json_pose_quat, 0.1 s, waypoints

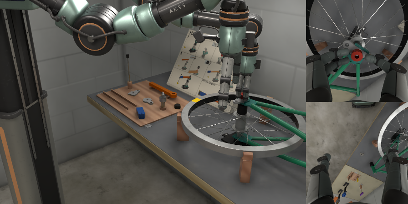R 619 -137 1159, 0 0 -100, 0 100 0, 126, tips 0 -75 146, 12 74 147, -12 74 147. L 643 216 989, 0 0 -100, 5 100 0, 33, tips 0 25 129, 12 -24 131, -12 -24 131. Base. Camera 681 -831 1461, -30 85 -44, 95 32 -2
{"right": {"position": [0.619, -0.137, 1.159], "rotation": [0.001, -0.001, -1.000, 0.000], "gripper": 0.126, "thumb": [0.000, -0.075, 0.146], "index": [0.012, 0.074, 0.147], "middle": [-0.012, 0.074, 0.147]}, "left": {"position": [0.643, 0.216, 0.989], "rotation": [0.000, -0.027, -1.000, -0.001], "gripper": 0.033, "thumb": [0.000, 0.025, 0.129], "index": [0.012, -0.024, 0.131], "middle": [-0.012, -0.024, 0.131]}, "base": [0.000, 0.000, 0.000]}

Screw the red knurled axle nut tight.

{"right": {"position": [0.619, -0.136, 1.159]}, "left": {"position": [0.643, 0.216, 0.987], "rotation": [0.002, 0.325, -0.946, 0.000], "thumb": [0.000, 0.026, 0.130]}, "base": [0.000, 0.000, 0.001]}
